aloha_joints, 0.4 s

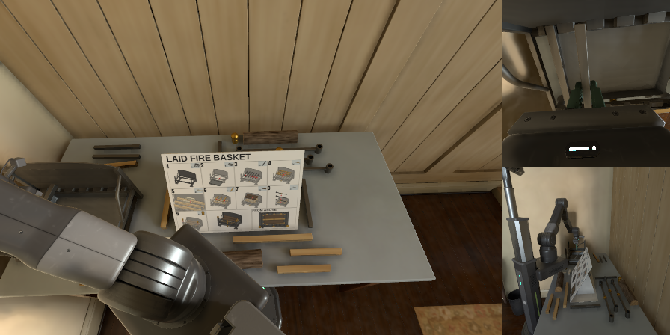R joints -21 55 83 0 42 73, 577 130 124, 0 0 -100, -78 -63 0, 15. Torso joints 520. Base. Camera -123 -54 810, 34 -43 -83, -78 -62 0
[-0.369, 0.959, 1.447, -0.006, 0.736, 1.266, 0.13, 0.520, 0.000, 0.000, 0.000]

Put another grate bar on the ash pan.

[-0.364, 1.031, 1.431, -0.011, 0.687, 1.262, 0.00, 0.521, 0.000, 0.000, 0.000]
